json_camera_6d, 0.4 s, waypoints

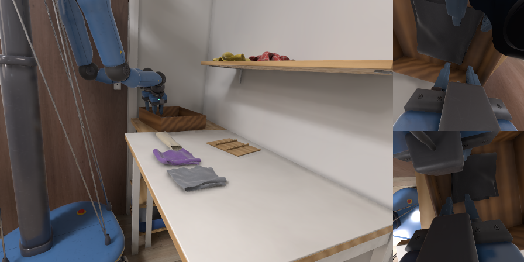R -233 -112 1365, -13 76 64, 85 -24 47, 30. L -285 -137 1453, 2 89 45, -85 25 -46, 40. Base. Camera 336, 8 -96 -25
{"right": {"position": [-0.233, -0.112, 1.365], "rotation": [-0.509, -0.607, 0.610, 0.850, -0.244, 0.466], "gripper": 0.030}, "left": {"position": [-0.285, -0.137, 1.453], "rotation": [0.519, 0.377, -0.767, -0.854, 0.245, -0.458], "gripper": 0.040}, "base": [0.000, 0.000, 0.000]}

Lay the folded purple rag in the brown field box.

{"right": {"position": [-0.230, -0.138, 1.341], "rotation": [-0.517, -0.605, 0.605, 0.848, -0.266, 0.458], "gripper": 0.050}, "left": {"position": [-0.282, -0.163, 1.429], "rotation": [0.521, 0.372, -0.768, -0.853, 0.262, -0.452], "gripper": 0.050}, "base": [0.000, 0.000, 0.000]}
